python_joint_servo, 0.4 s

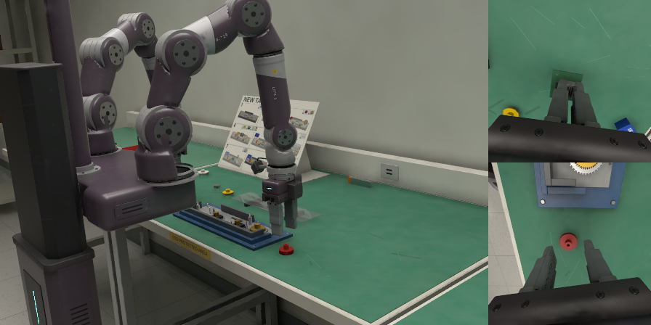R joints 19 19 34 121 4 6 56, 310 -272 64, 0 1 -100, 98 20 0, 44. L joints 23 24 31 107 -1 18 -21, 365 320 72, 0 0 -100, -2 100 0, 12. Torso joints 732. Base. Camera -484 -1183 527, 58 77 -24, 79 -61 -6
right.servo_j([0.330, 0.327, 0.598, 2.106, 0.070, 0.113, 0.971])
right.gripper.move(0.044)
left.servo_j([0.404, 0.415, 0.546, 1.865, -0.014, 0.317, -0.370])
left.gripper.move(0.012)
torso.move(0.732)
base.move(0.000, 0.000, 0.000)

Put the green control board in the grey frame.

right.servo_j([0.354, 0.346, 0.613, 2.096, 0.026, 0.082, 1.008])
left.servo_j([0.287, 0.360, 0.571, 1.934, 0.016, 0.279, -0.299])
left.gripper.move(0.001)
